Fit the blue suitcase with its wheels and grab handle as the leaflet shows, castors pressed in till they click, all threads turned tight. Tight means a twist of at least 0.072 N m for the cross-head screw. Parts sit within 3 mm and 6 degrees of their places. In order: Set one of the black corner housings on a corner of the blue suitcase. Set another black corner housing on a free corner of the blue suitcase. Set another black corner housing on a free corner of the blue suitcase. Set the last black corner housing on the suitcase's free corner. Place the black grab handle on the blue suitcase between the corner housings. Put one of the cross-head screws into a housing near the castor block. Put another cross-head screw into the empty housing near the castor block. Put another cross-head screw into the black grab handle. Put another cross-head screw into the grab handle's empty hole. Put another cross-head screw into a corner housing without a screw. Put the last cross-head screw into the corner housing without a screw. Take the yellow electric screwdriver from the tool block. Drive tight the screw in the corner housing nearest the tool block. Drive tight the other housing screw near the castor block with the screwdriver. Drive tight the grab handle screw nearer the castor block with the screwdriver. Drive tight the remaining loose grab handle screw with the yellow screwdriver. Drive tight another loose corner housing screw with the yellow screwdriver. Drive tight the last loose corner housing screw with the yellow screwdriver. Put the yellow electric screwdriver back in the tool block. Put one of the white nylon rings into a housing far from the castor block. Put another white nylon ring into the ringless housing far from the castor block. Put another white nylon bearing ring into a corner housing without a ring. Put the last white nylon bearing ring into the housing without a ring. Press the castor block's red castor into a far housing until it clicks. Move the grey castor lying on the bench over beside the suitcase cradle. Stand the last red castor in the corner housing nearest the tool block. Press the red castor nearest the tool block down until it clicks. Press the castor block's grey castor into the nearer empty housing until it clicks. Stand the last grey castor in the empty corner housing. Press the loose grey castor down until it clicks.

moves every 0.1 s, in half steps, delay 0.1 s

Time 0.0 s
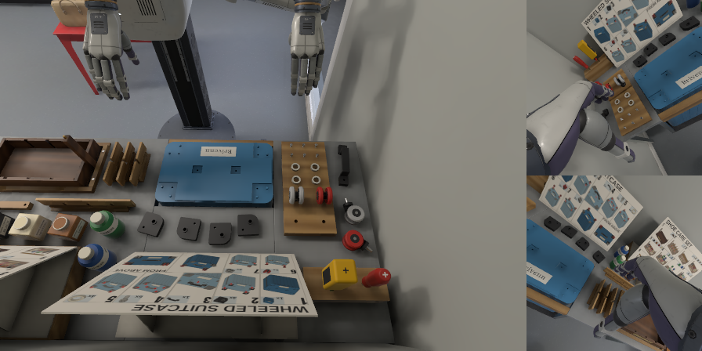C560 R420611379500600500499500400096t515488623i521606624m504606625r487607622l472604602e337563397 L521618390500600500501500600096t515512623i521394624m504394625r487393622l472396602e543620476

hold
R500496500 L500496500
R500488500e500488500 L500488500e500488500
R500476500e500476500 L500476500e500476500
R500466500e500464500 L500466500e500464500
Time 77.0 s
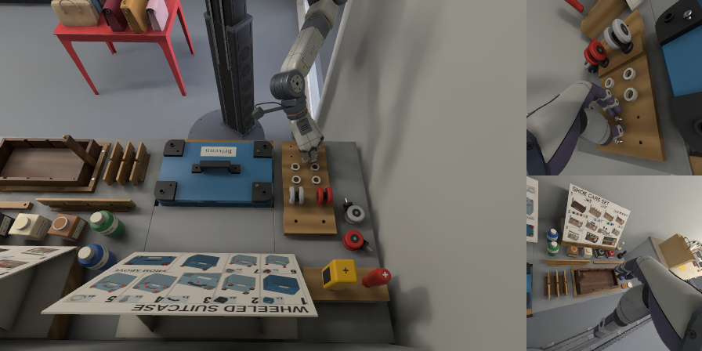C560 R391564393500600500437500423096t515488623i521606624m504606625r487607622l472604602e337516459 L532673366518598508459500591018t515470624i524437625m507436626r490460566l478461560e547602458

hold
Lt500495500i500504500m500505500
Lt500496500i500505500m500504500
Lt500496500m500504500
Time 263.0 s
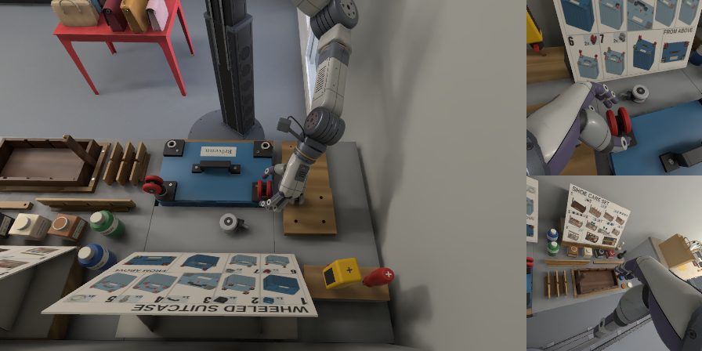C560 R391564393500600500437500423096t515488623i521606624m504606625r487607622l472604602e337516459 L502658328439578512499484599059t515490624i524416625m506416625r490460566l478461559e547603426

L498444499495524491500t501481497i499510499m500510498r500500498l501500498
L496452498494542484500t499507501i501498500m500498501r500500501l500500501
L495474497494554480500
L494492495490560478500
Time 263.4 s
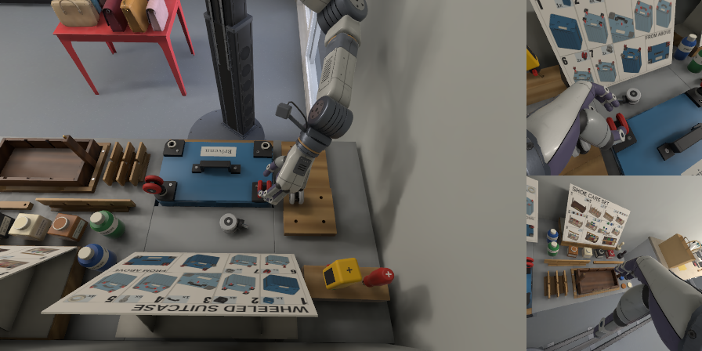C560 R391564393500600500437500423096t515488623i521606624m504606625r487607622l472604602e337516459 L502648328449583521518486597042t515479624i523422625m506422625r490460565l479461559e550597423

L495498497487562481500t500506500i500498500m500498500
L494498499484562482500
L495500502482562483500
L495500502479562484500e494480464
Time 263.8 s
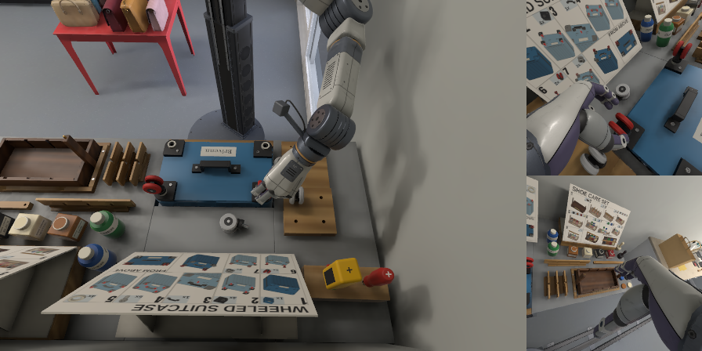C560 R391564393500600500437500423096t515488623i521606624m504606625r487607622l472604602e337516459 L502648328473592530556490582055t515488625i524418625m506418625r490460566l478461560e549593412

L495500502477562487500
L497500503476562489500
L497502505477562492500
L498500504476562495500
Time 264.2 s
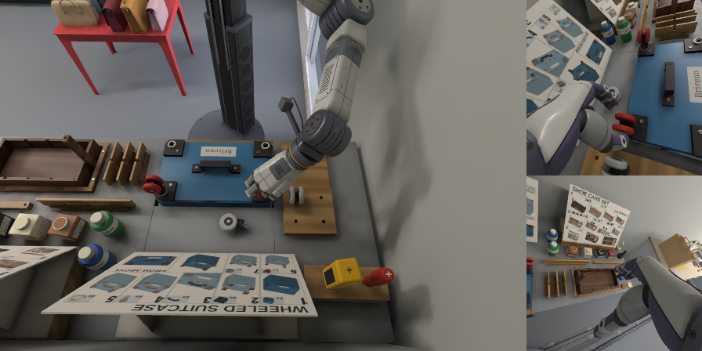C560 R391564393500600500437500423096t515488623i521606624m504606625r487607622l472604602e337516459 L502648329494597521586494551055t515488624i524418625m506418625r490460566l478461560e548590406

L498500504475562497500
L498502504476558500500
L498500504479554503500
L501502503485538504500
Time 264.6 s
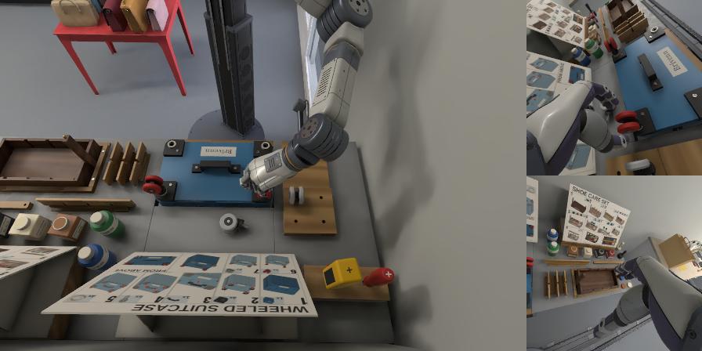C560 R391564393500600500437500423096t515488623i521606624m504606625r487607622l472604602e337516459 L502648329501600505599499511055t515488624i524418625m506418625r490460566l478461560e546590403

L501500503493518501500
hold
L500500500
L500500500500500500500
L498504499t500499500
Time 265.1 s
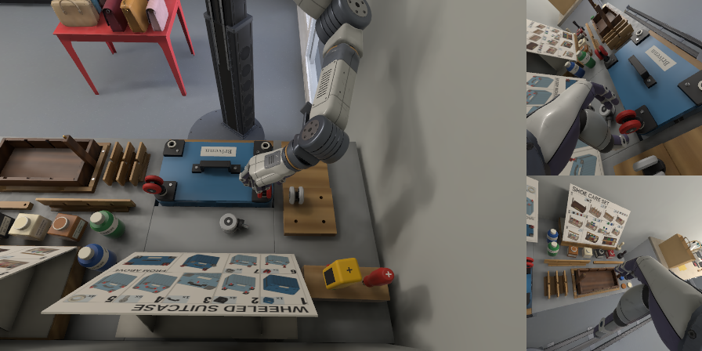C560 R391564393500600500437500423096t515488623i521606624m504606625r487607622l472604602e337516459 L502648329500600500600500498055t515488624i524418625m506418625r490460566l478461560e545590402

L497518501500502500500t501489499i500505500m500505499r500500499l501500499
L496532500t500496500i500504500m500503500r500500501l501500500
L496538500500502500500t501486499i499507500m500507499r500500499l500500499e491510496
L498540499t500503500i500501500m500500501r500500501l500500501e493510497
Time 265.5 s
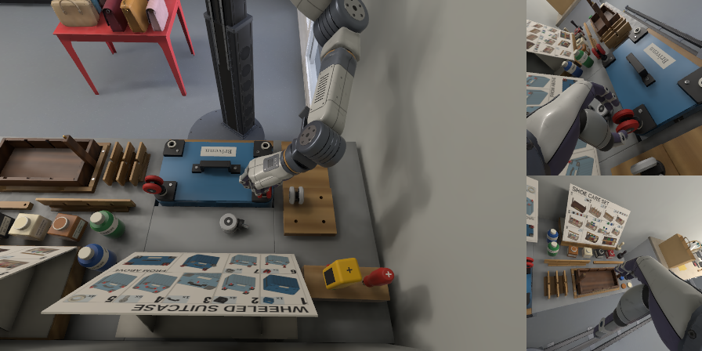C560 R391564393500600500437500423096t515488623i521606624m504606625r487607622l472604602e337516459 L501653329500600500600500497046t515482624i524422625m506422625r490460566l479461559e544591402

L500534500i500499500
L500526500m500498500
L500512500
hold
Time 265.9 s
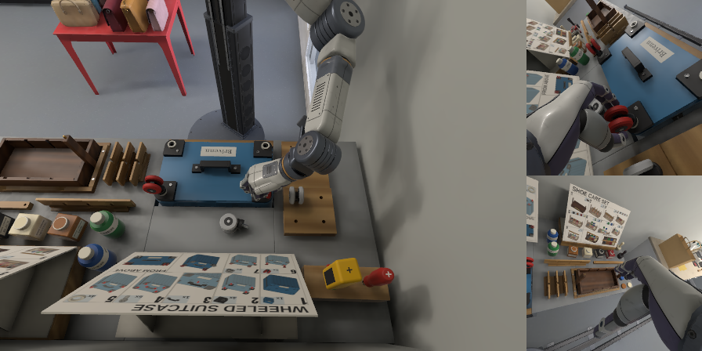C560 R391564393500600500437500423096t515488623i521606624m504606625r487607622l472604602e337516459 L501659329500600500600500497048t515484624i524422625m506422625r490460566l479461560e543594401

L500500500
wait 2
Lt500495500i500505500m500504500
hold
Lt500495500i500505500m500504500
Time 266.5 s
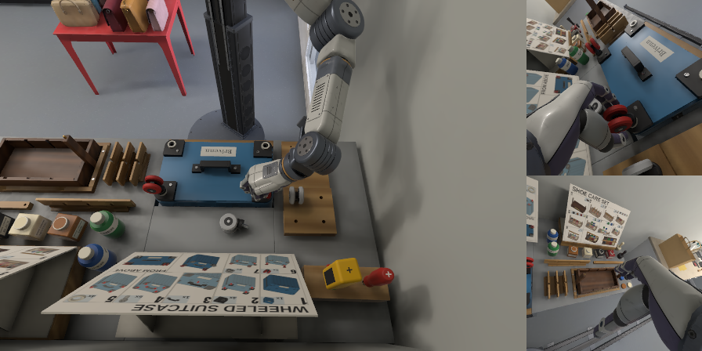C560 R391564393500600500437500423096t515488623i521606624m504606625r487607622l472604602e337516459 L501659329500600500600500497044t515483624i524424625m506424625r490460566l479461560e543594401

Lt500496500i500505500m500504500
Lt500497500i500505500m500504500
Lt500497500i500505500m500504500
Lt500497500i500503500m500504500
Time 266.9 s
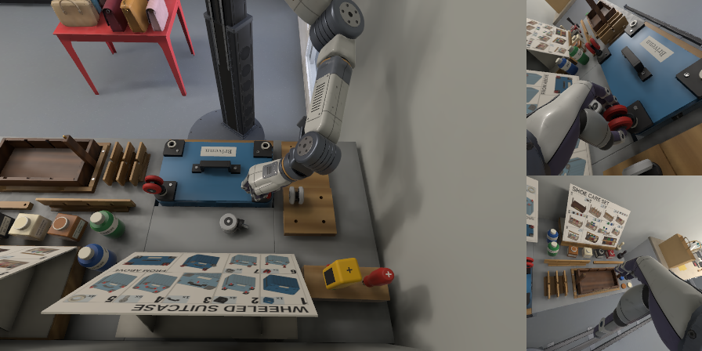C560 R391564393500600500437500423096t515488623i521606624m504606625r487607622l472604602e337516459 L501659329500600500600500497035t515479624i524430626m506429625r490460566l479461560e543594401

Lt500501500i500500499m500504500
Lt500497500i500503500m500501500l500500499
Lt500489498i499507499m500504499r500500498l500500498
Lt501480495i499510498m500507497r500500497l501500497
Lt501480495i499510497m499508497
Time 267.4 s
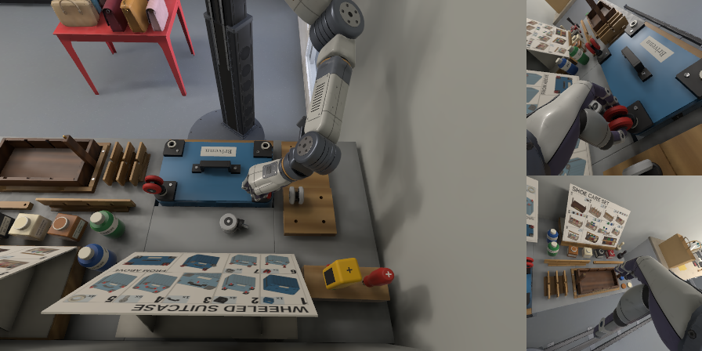C560 R391564393500600500437500423096t515488623i521606624m504606625r487607622l472604602e337516459 L501659329500600500600500497033t515479624i524431626m506430625r490460566l479461559e543594401

Lt502479495i499512497m499510497r500500497l501500497
Lt502480495r500500497
Ll500500498
Lr500500497l500500498
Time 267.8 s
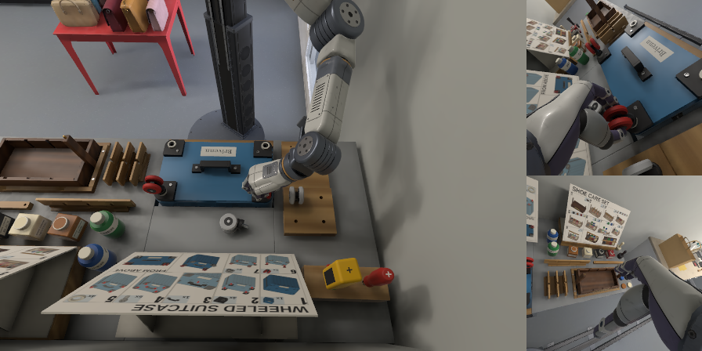C560 R391564393500600500437500423096t515488623i521606624m504606625r487607622l472604602e337516459 L501659329500600500600500497031t515477624i524432626m506431625r490460562l479461556e543594401

hold
Lt502475493i498514496m500511496r500500497l500499498
L500500500500496500500t504464487i497519494m500517493l500499498
L500502500500492500500t504463486i497520493r500499498
L502508501t504462485i497521493m499518492l500499498
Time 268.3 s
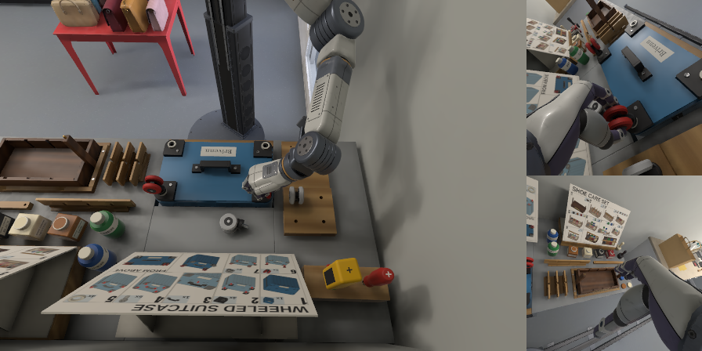C560 R391564393500600500437500423096t515488623i521606624m504606625r487607622l472604602e337516459 L501659329500600500600500498030t515477624i524432626m507431625r491460558l479460553e543594401

L502518501r499499499
L502524501
L502528501m499518493r499499499l500499499
L502534501
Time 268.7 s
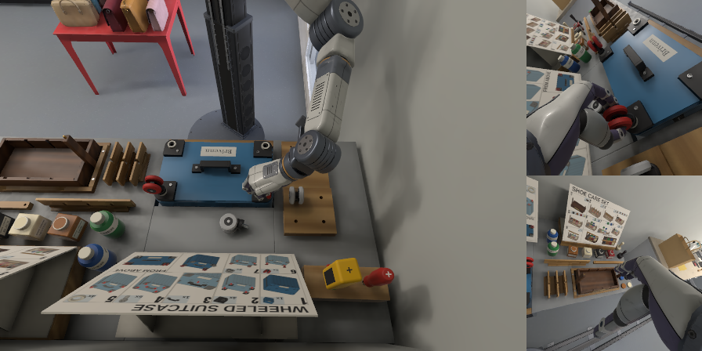C560 R391564394500600500437500423096t515488623i521606624m504606625r487607622l472604602e337516459 L501660329500600499600500500030t515476624i523432625m507432625r490459557l478459551e542595402

L502536501
Lr500498499
L504534502
hold
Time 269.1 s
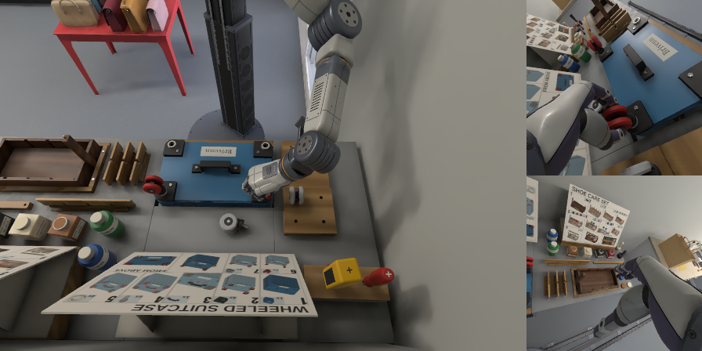C560 R391564394500600500437500423096t515488623i521606624m504606625r487607622l472604602e337516459 L501660329500600499600500500030t515477624i523433625m507432624r490458556l478458551e542595402

hold
L504520502
L504506502
L502498501
L501494498
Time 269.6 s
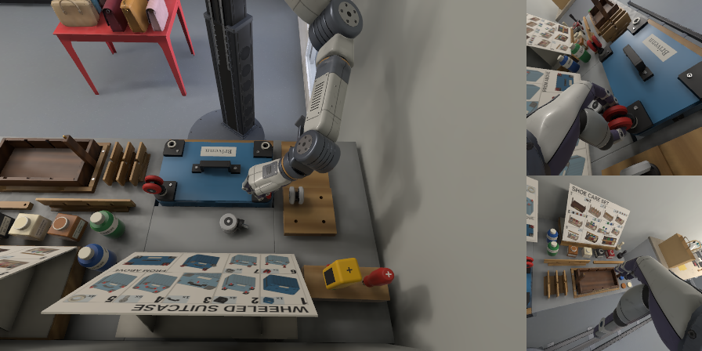C560 R391564394500600500437500423096t515488623i521606624m504606625r487607622l472604602e337516459 L501660329500600499600500500030t515477624i523433625m507432624r490457556l478458550e542595402

L502492501
hold
L500494500
hold
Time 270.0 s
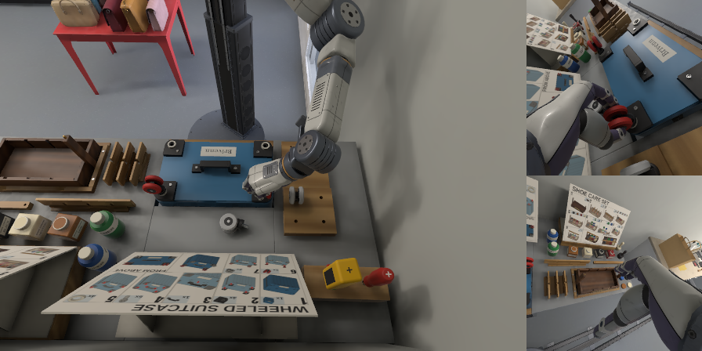C560 R391564393500600500437500423096t515488623i521606624m504606625r487607622l472604602e337516459 L501659329500600500600500500030t515476624i523432626m507431625r490457556l478458550e543594402

hold
Lt502480495i499511497m499510497
Lt500501500i500501500m500501500
Lt500502500i500498500m500498500
Lt500504500i500496500m500496500
Lt500508499i500491499m500491499r500501502l500501501
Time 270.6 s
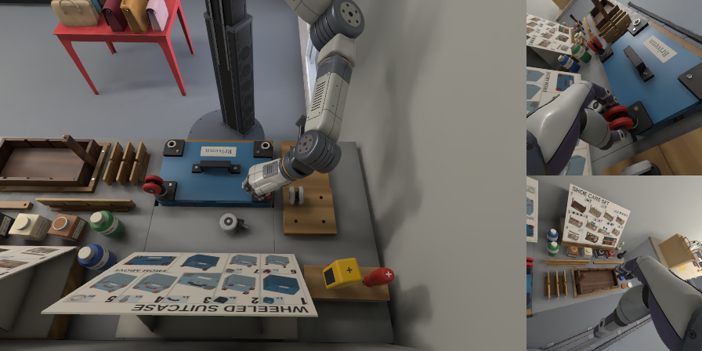C560 R391564393500600500437500423096t515488623i521606624m504606625r487607622l472604602e337516459 L501659329500600500600500500034t515479624i523430626m507429626r490457556l478458550e543594402

Lt500507500r500504504l501502505
Lt500503500i500495500m500496500r500501505l500502504
Li500499500r500501503l501502506
Lr500499505
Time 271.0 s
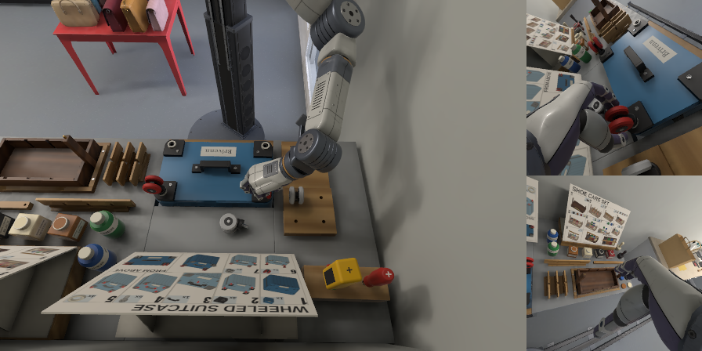C560 R391564393500600500437500423096t515488623i521606624m504606625r487607622l472604602e337516459 L501659329500600500600500500048t515485624i524422625m507422625r490459560l478460554e543594402

Ll501501504
Lt500499500
Lr500500502
Ll500500501
L500498500t500504500i500496500m500496500r500501501
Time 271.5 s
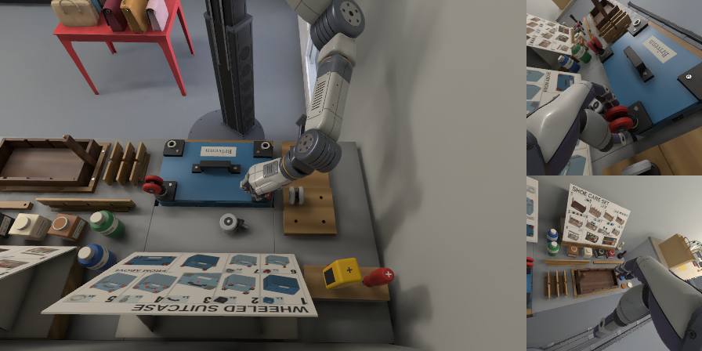C560 R391564393500600500437500423096t515488623i521606624m504606625r487607622l472604602e337516459 L501659329500600500600500500046t515484624i523423625m507423625r490459565l479461559e543594402

L500484500r500501501
L500468500t500504500i500496500
L500458500
L505458498
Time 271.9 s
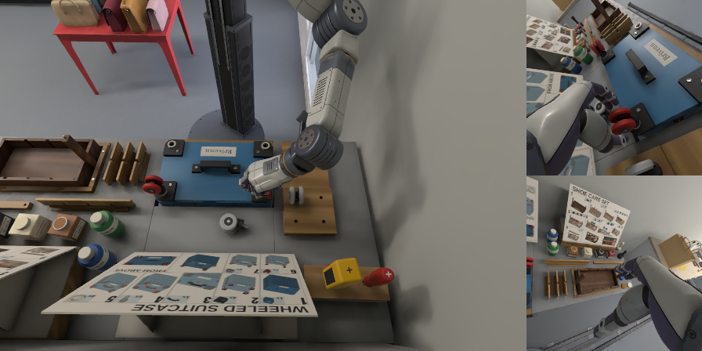C560 R391564393500600500437500423096t515488623i521606624m504606625r487607622l472604602e337516459 L501654329500600500600500500054t515487624i524419625m507419625r490460566l479461560e544593403

L530458496
L560464495
L585482493e514478504
L595506491500498500500e506484496
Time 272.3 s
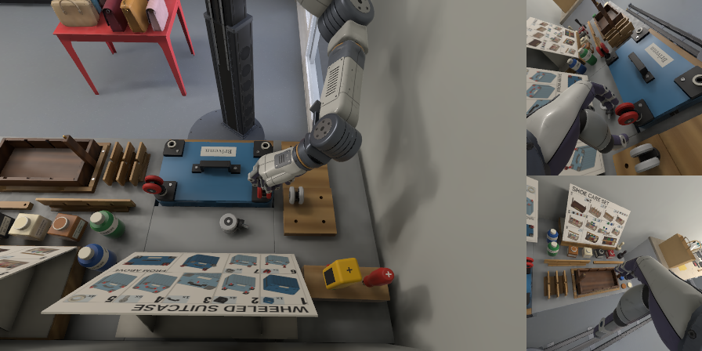C560 R391564393500600500437500423096t515488623i521606624m504606625r487607622l472604602e337516459 L509646328500600500600500500054t515488624i524418625m507419625r490460566l479461560e547589403

L579530492
L551540495
L523530497
hold
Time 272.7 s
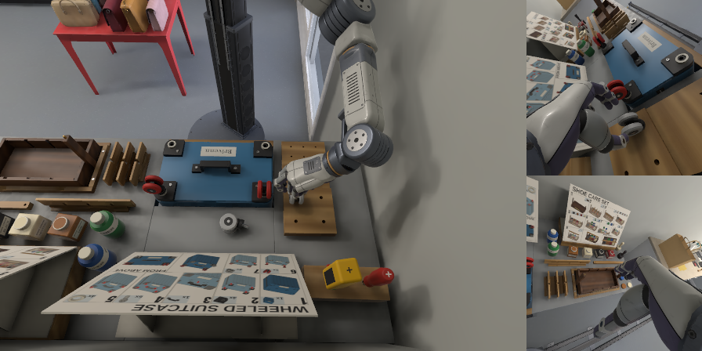C560 R391564393500600500437500423096t515488623i521606624m504606625r487607622l472604602e337516459 L523652327500600500600500501054t515488624i524418625m507419625r490460566l479461560e547588402

hold
hold
hold
L497520501500504500500t501495500i500502500m499502500
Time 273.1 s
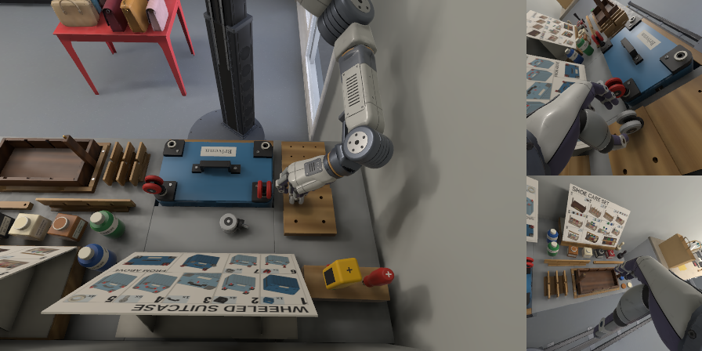C560 R391564393500600500437500423096t515488623i521606624m504606625r487607622l472604602e337516459 L524653327500600500600500501054t515488624i524418625m507419625r490460566l479461560e546588402

L495540502500506500500t501484499i500507500m499507499r500500498l500499498
L495548502t501493500i500503500m500503500r499500500l500499500
L498538499t501483497i499509499m500509498r500500498l500499498
L500532500t499507500i500499500m500498500r500500501l501500501
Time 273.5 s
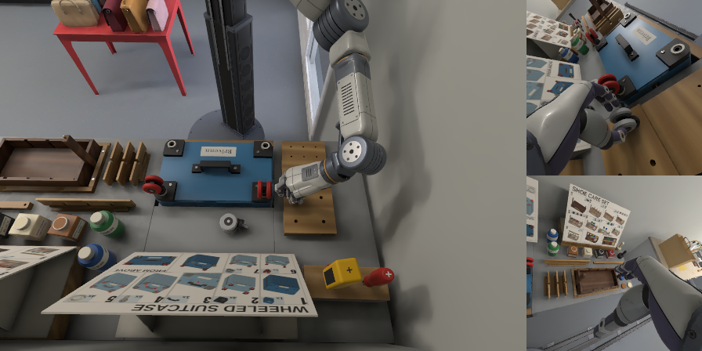C560 R391564393500600500437500423096t515488623i521606624m504606625r487607622l472604602e337516459 L523660327500600500600500499040t516478624i524423625m506423625r490460565l478461559e544591401

L500524500
Lt499512501
L500504500t500506501m500498501r500500501
Lt500502500
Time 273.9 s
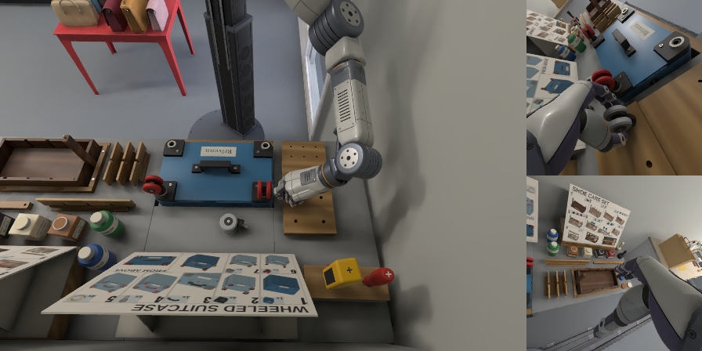C560 R391564393500600500437500423096t515488623i521606624m504606625r487607622l472604602e337516459 L523664327500600500600500499048t515485624i523422625m506422625r490460566l479461559e542593400

Lt500499500
hold
Lt500494500i500505500m500505500
hold
Lm500505500
Lt500496500i500504500m500505500
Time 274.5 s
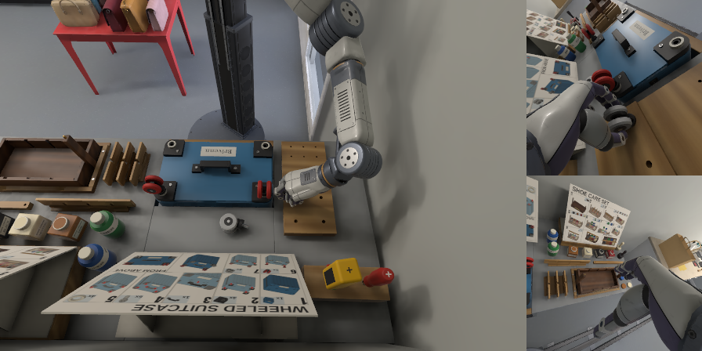C560 R391564393500600500437500423096t515488623i521606624m504606625r487607622l472604602e337516459 L523664327500600500600500499041t515481624i523426625m506425626r490460566l479461560e542593400

Lt500497500i500504500m500505500
Lt500497500i500504500m500505500
Lt501500500i500504500m500501500
Lt500501500i500505500
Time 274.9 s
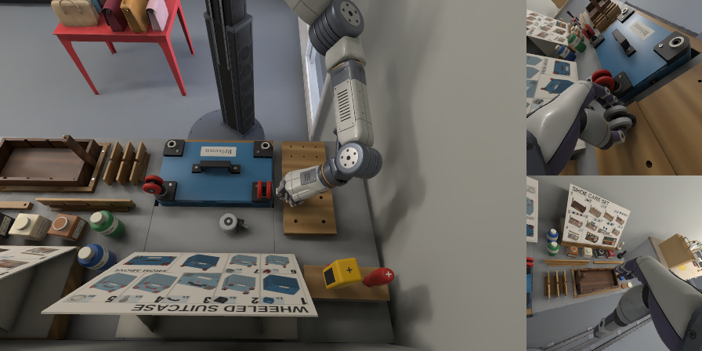C560 R391564393500600500437500423096t515488623i521606624m504606625r487607622l472604602e337516459 L523664327500600500600500499034t515479624i523430625m506429626r490460566l479461560e542593400

Lt501493499i500502500m500504499r500500499
Lt501484497i499505499m500508498r500500497l500500497
Lt502478494i499508497m500510496
Lt501480495r500500497
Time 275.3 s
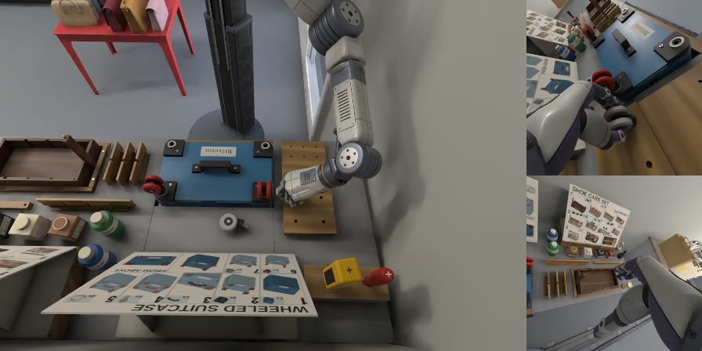C560 R391564393500600500437500423096t515488623i521606624m504606625r487607622l472604602e337516459 L523664327500600500600500499033t515479624i524431626m506430626r490460566l479461559e542593400

Lt501480495i499510497m500511496r500500497l501500498
Ll501499498
Lr500500497l501499498
Lr500500497l500500498
hold
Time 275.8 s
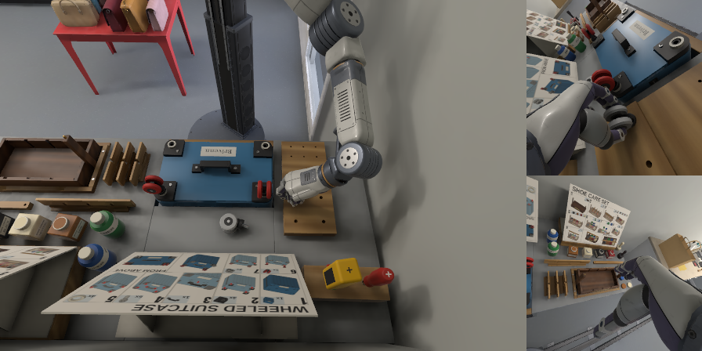C560 R391564393500600500437500423096t515488623i521606624m504606625r487607622l472604602e337516459 L523664327500600500600500499031t515477624i524431625m507431625r490460561l479460555e542593400

L500496500r500499497l500500498
L500476500
L498456504500496500500
L490454522500476500500r500499499l500499499e532502554
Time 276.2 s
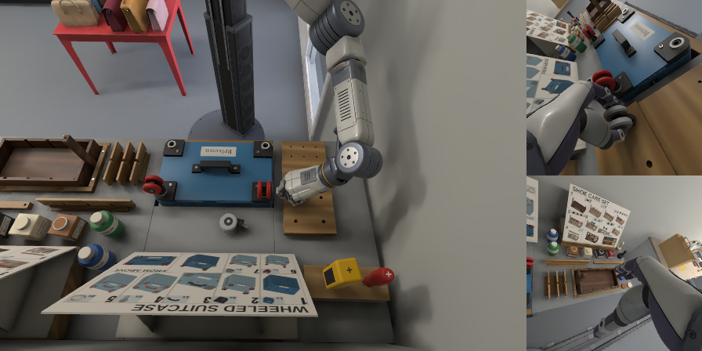C560 R391564393500600500437500423096t515488623i521606624m504606625r487607622l472604602e337516459 L523662327500600500600500499031t515477624i524431625m507431625r490459558l479460553e543592400

L483464543500454500500e537522596
L480472557500438500500
L477474560500434500500r499499499l500499499
L473482563502434501500
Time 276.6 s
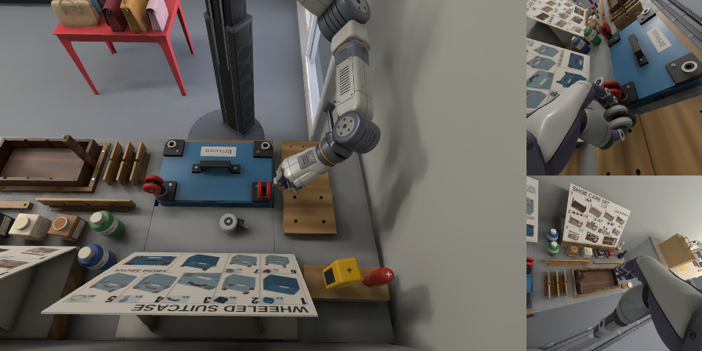C560 R391564393500600500437500423096t515488623i521606624m504606625r487607622l472604602e337516459 L520654334501600500597499526031t515477624i524431625m507431625r490458557l478459552e550595417

L472490564500436500500
L472494564500434500500
L470496565499434502500
L469498567499434502500
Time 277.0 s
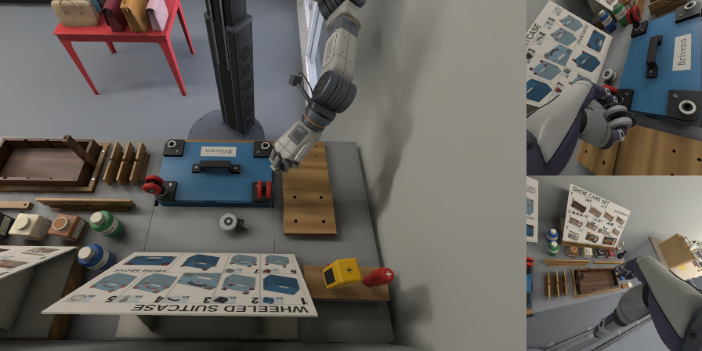C560 R391564393500600500437500423096t515488623i521606624m504606625r487607622l472604602e337516459 L515652347501600500574499567031t515477624i524431625m507431625r490458556l478458551e552598440

L469498567501436503500e450542598
L472498566502436501500e430554595
L473498563500436500500e418556588
L475500559500440500500e423542577
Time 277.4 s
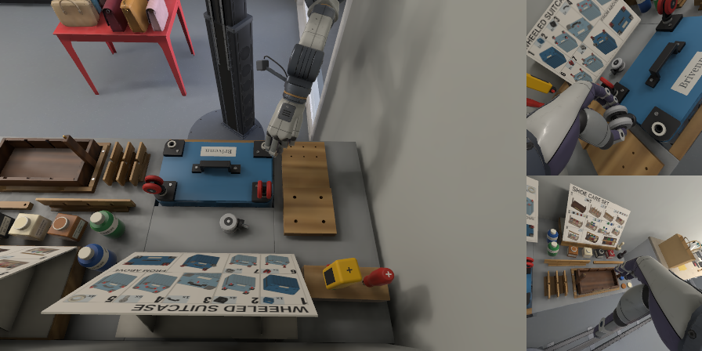C560 R391564393500600500437500423096t515488623i521606624m504606625r487607622l472604602e337516459 L509651361500600500537500593031t515477624i524431625m507431625r490458556l478458551e543606461

L479500550500448500500e440526558
L488506530500468500500e465512532
L496512509
L500512500
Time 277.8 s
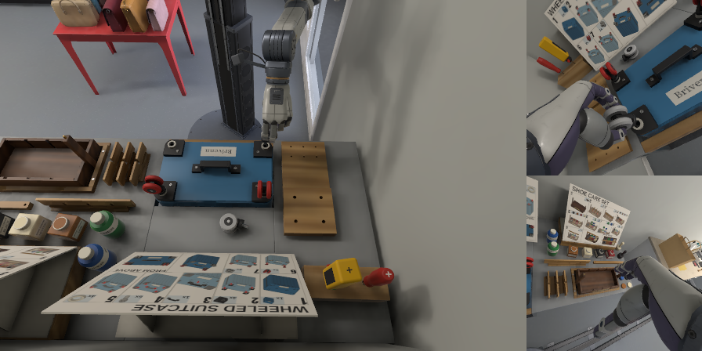C560 R391564393500600500437500423096t515488623i521606624m504606625r487607622l472604602e337516459 L505651371500600500502500600031t515477624i524431625m507431625r490458556l478458551e530612474

hold
hold
hold
L498504499501498498500e503500495
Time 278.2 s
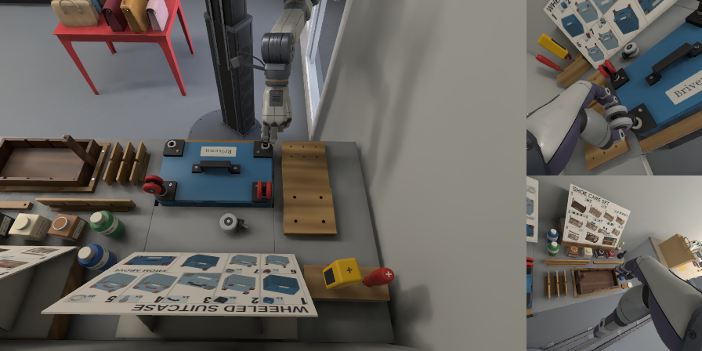C560 R391564393500600500437500423096t515488623i521606624m504606625r487607622l472604602e337516459 L505653371500600500501500600031t515477624i524431625m507431625r490458556l478458551e529612475

L496510498503494499500e506500492
L497514497e510496493
L498514499e513492495
L502512501e517488497
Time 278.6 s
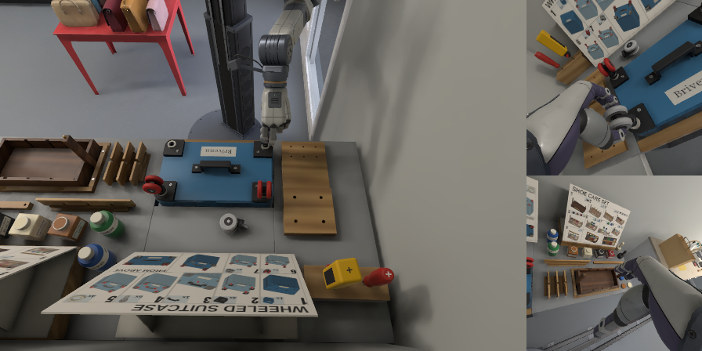C560 R391564393500600500437500423096t515488623i521606624m504606625r487607622l472604602e337516459 L504655371500600501499499600031t515477624i524431625m507431625r490458556l478458551e530612473

L501510503e517488497
Le510492498
Lt500480495r500499500
hold
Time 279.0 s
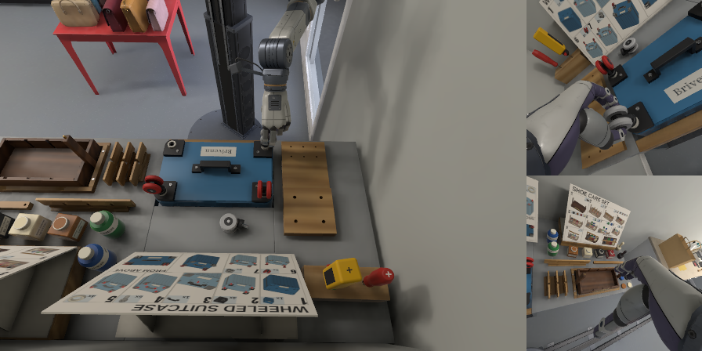C560 R391564393500600500437500423096t515488623i521606624m504606625r487607622l472604602e337516459 L504657371500600501499499600031t515477624i524431625m507431625r490458556l478458551e533610473

hold
L500504500t502470490i499514496m499516494
L500508500t503464486i498518495m499519493
L500510500t503463486
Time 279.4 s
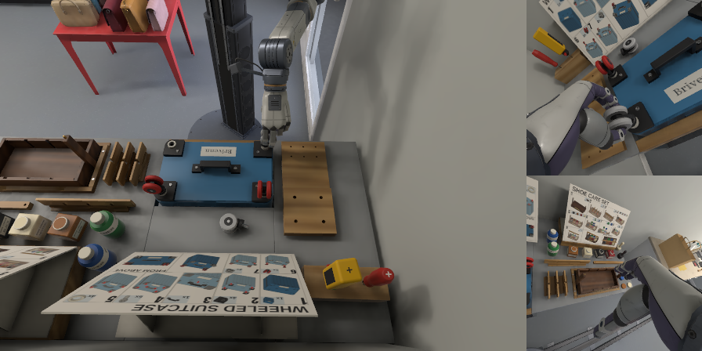C560 R391564393500600500437500423096t515488623i521606624m504606625r487607622l472604602e337516459 L504657371500600501499499600031t515477624i524432625m507431625r490457556l478458551e533610473

L500510500
L500514500i498518494m499520492e503496499
L500518500e508494497
L500522500t505463485e505496498
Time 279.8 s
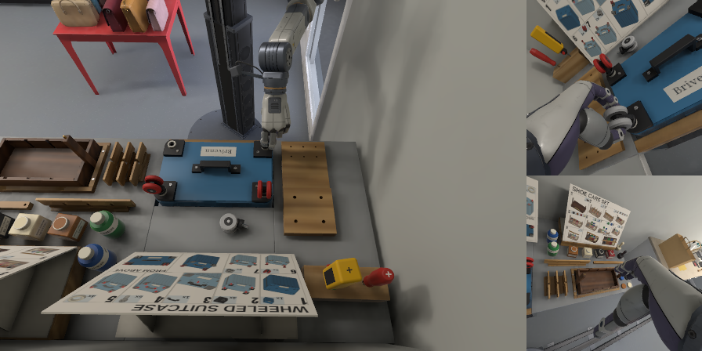C560 R391564393500600500437500423096t515488623i521606624m504606625r487607622l472604602e337516459 L504659371500600501499499600030t514476624i524432625m507431625r490457556l478458551e533610473

L500528500e500502500
L500530500e503500499
L501532503503500499500e507498499
L501534503e504498500
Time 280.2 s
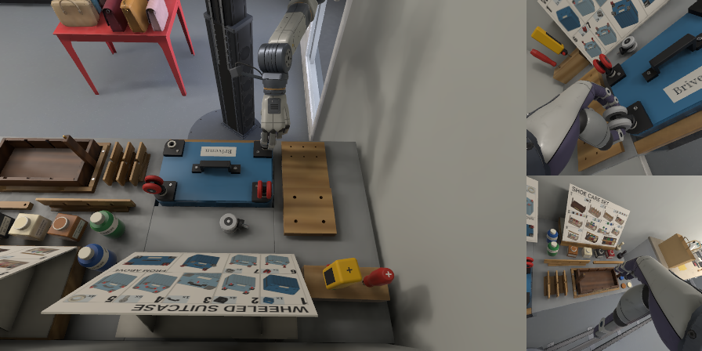C560 R391564394500600500437500423096t515488623i521606624m504606625r487607622l472604602e337516459 L504660371500600499499501600029t513477624i524433625m507432625r490457556l478458551e535609472

Le497502503
hold
hold
L504518502
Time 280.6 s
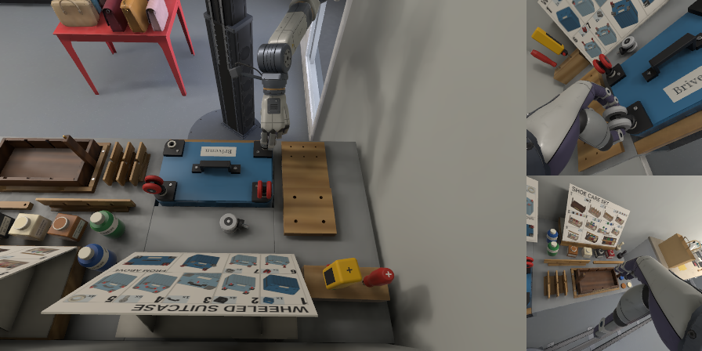C560 R391564394500600500437500423096t515488623i521606624m504606625r487607622l472604602e337516459 L504660371501600499499501600029t513477623i524433624m507432624r490457556l478458551e536608472

L504506502
L502498501
L501492503
L501490503
